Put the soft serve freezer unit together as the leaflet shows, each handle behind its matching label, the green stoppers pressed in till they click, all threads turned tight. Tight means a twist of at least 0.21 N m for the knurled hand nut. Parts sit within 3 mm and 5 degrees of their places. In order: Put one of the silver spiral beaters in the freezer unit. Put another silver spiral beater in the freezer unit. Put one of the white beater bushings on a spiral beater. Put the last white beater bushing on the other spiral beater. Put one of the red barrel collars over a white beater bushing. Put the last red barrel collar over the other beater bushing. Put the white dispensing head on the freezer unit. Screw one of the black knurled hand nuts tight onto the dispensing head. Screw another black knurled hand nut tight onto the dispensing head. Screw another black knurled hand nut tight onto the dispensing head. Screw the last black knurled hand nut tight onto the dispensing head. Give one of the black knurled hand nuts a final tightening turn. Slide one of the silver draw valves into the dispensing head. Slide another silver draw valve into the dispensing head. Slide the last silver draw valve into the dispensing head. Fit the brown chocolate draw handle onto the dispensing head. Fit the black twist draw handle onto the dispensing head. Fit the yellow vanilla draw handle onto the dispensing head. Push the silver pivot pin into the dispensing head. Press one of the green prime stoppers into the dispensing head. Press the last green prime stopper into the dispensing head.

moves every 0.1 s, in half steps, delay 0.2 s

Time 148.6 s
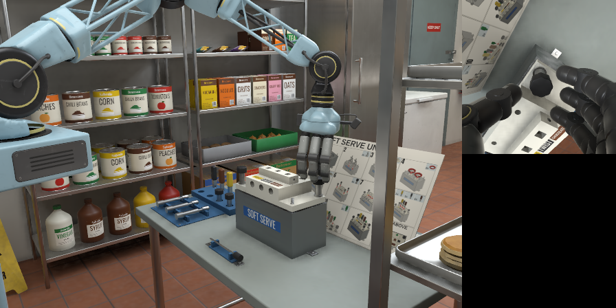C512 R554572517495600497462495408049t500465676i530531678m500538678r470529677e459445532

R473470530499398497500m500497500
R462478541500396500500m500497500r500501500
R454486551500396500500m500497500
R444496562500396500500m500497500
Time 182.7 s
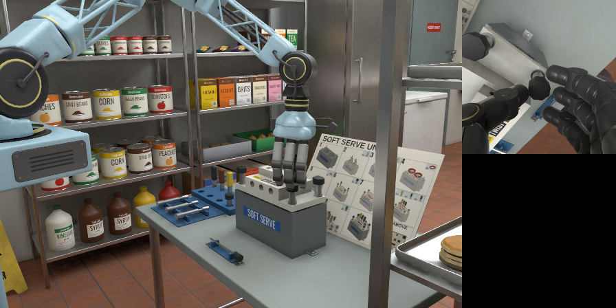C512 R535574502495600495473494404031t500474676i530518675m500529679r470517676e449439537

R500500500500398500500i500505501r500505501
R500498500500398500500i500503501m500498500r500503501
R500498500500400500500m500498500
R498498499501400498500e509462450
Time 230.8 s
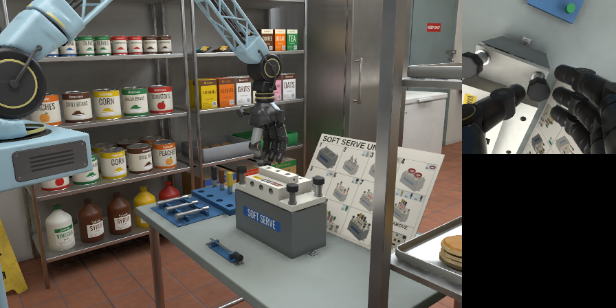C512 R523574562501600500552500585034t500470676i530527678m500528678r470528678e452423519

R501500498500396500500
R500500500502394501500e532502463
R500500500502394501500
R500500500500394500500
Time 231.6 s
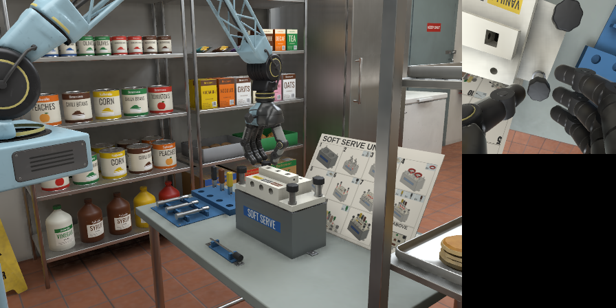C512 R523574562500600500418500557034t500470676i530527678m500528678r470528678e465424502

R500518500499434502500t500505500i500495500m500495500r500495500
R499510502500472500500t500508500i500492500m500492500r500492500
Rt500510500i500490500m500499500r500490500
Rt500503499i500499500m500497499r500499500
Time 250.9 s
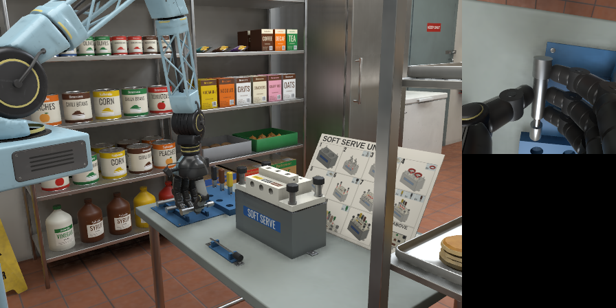C512 R465612559501600501437500578012t500482674i530520677m500517677r470516677e448431531

R568448391
R568448391
R566450392498502499500
R565452394498504499500
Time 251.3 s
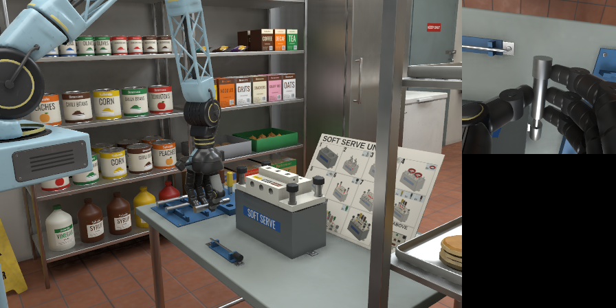C512 R479601536501600502439500579012t500482674i530520677m500517677r470516677e457421510

R564450396e513464400
R559454405500502500500e508468409
R549462418500502500500e503476422
R537472439500502500500e501484442
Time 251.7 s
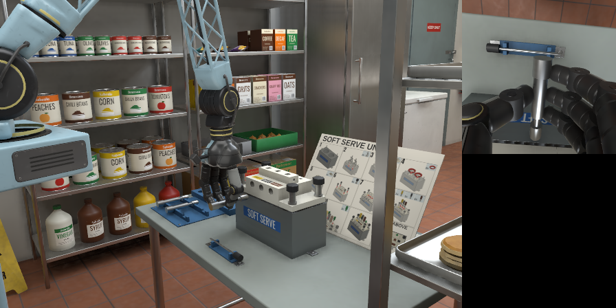C512 R492591515502600501440500580012t500482674i530520677m500517677r470516677e461413489

R526480461e500490461
R514488480r500487495e498494482
Re498498495
hold
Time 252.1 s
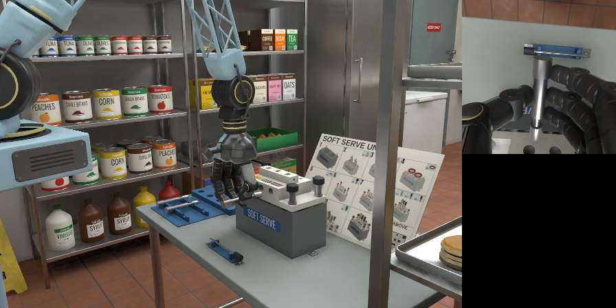C512 R500585501502600502441500581012t500482674i530520677m500517677r470516677e462409475

hold
R513498511
R528498522
R535498526497498501500
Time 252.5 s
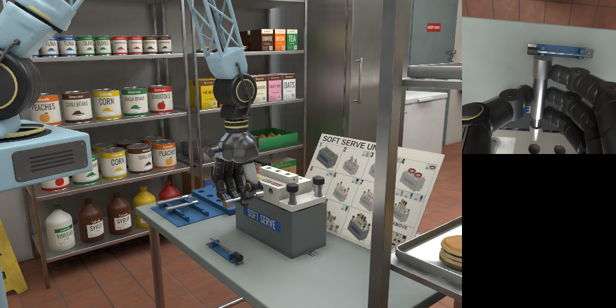C512 R501585500502600501441500581012t500482674i530520677m500517677r470516677e461409475

R533498521
R531498521500500500500
R529500520
R527500519
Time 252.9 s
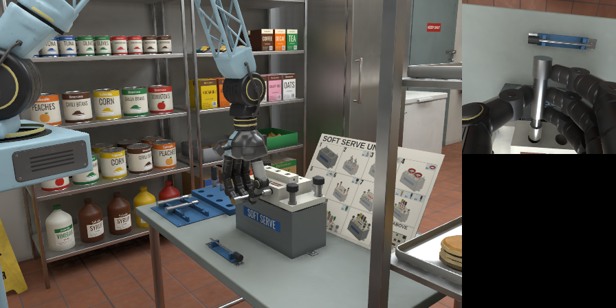C512 R507585505501600500440500580012t500482674i530520677m500517677r470516677e464411476

R523498518
R513498510
hold
hold
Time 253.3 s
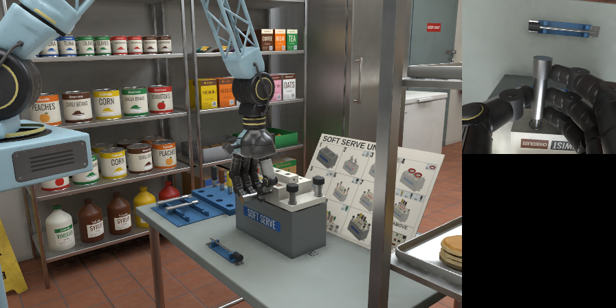C512 R512585508501600501441500581012t500482674i530520677m500517677r470516677e466413477

R498498499
Rt500516493i500488496m500491497r500490496
Rt500506498i500496499m500497499r500496499
Rt500499500i500501500m500501500r500501500
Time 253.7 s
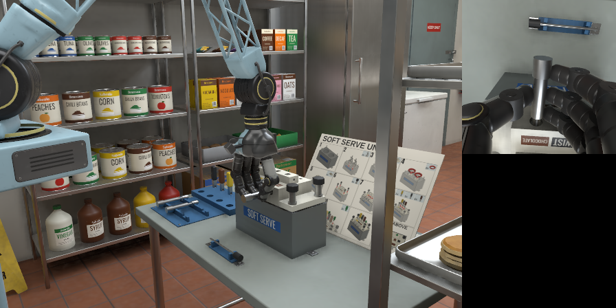C512 R513585509501600501441500581012t500482674i530520677m500517677r470516677e466413477

hold
Ri500501500m500501500r500501500
Rt500500499m500501500r500501500
R500500500t500498500i500503500m500503500r500503500
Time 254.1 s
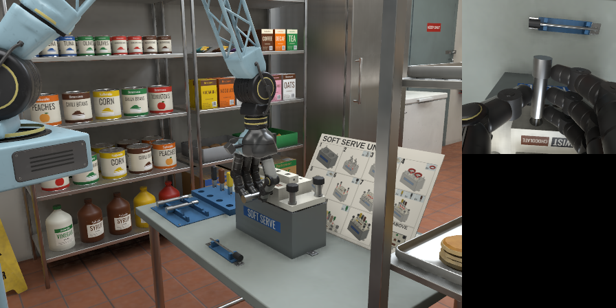C512 R513585509501600501441500581016t500480674i530522678m500519677r470518677e466413477

Rt500497500
Ri500502500
Rt500497500m500502500r500503500
R497500497500498500500t500497501m500502501r500504501
R486502486501492496500t500496501m500503501
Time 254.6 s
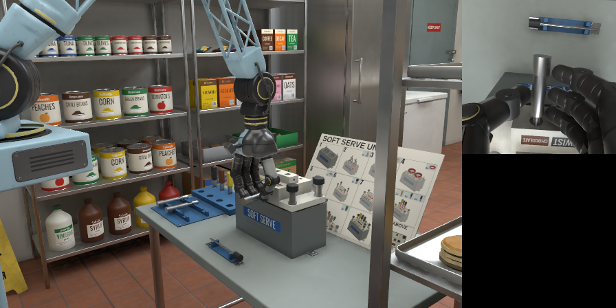C512 R513585509501600501441500581021t500478674i530524678m500522677r470520677e466413477

R473504475505486493500
R469504471505486493500
R473504475505488493500r500501500
R486502486t500499501
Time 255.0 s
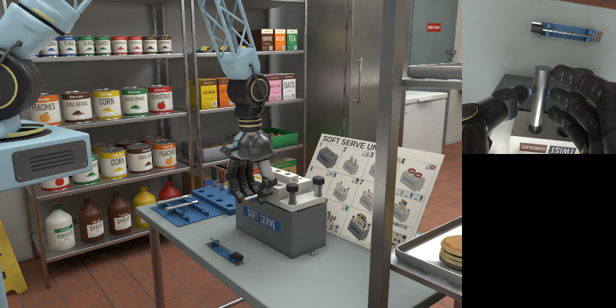C512 R509585505504600503436501577027t500474675i530525678m500524678r470524678e465412476

hold
R501500498500498500500
Rt500501500i500499500m500499500r500498500
R498500499t500505500i500496500m500495500r500495500
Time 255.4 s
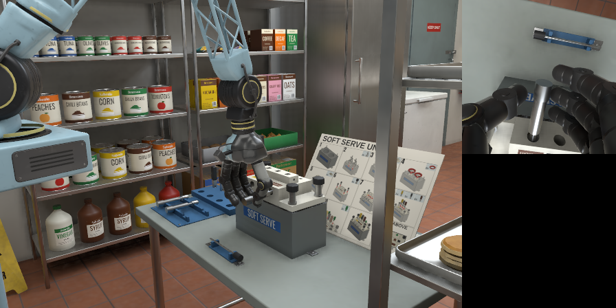C512 R507585503506600505433501574029t500473676i530525678m500525678r470525678e464410474

Rt500508500i500492500m500500501r500491500
Rt500511500i500490500m500501500r500495500
Rt500505500i500496500r500495500
Rt500505500i500496500r500499500
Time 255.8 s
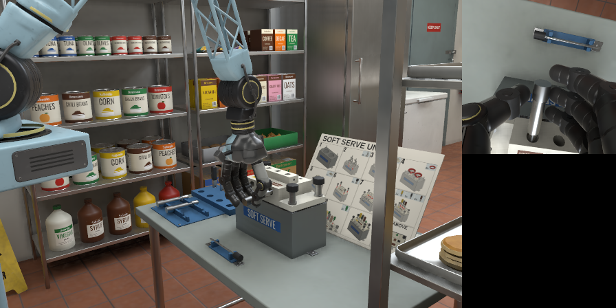C512 R507586503506600505432501573022t500478676i530519678m500524679r470519678e464410473

Rt500505498m500495499r500496499
Rt500515493i500493497m500489497r500490496
Rt500525487i500489495m500484495r500484494
Rt500526486i500489495m500483495r500483493
R500498500499502502500i500492497m500482494r500482493
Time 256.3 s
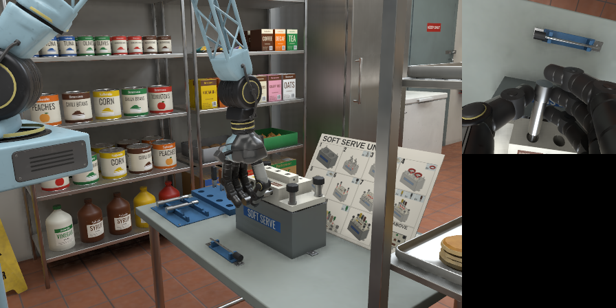C512 R507586503506600505432501573017t500483676i530513677m500524678r470518678e464410473

R503492499495502509500t500523488m500480493
R503488499490500513500r500481492
R504488501492500510500t500522489
R502494501
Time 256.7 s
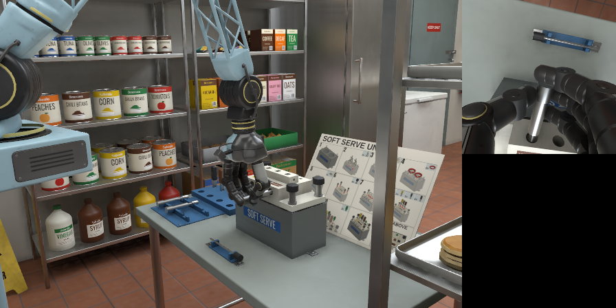C512 R507585503504600503432500574015t500486674i530502672m500525678r470518678e464411473

hold
hold
hold
R502502501501500498500
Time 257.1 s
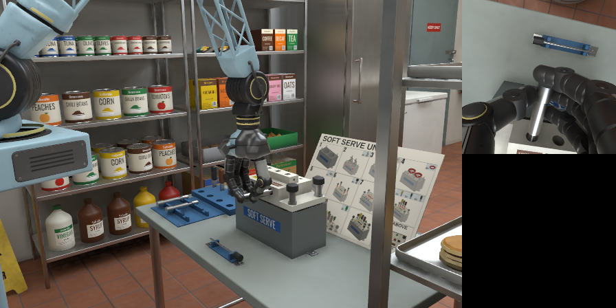C512 R507584503499600500432500573015t500486674i530502672m500525678r470518678e465411473

R506504500503500497500
R509502504
R509500504
R510498506
R510498506
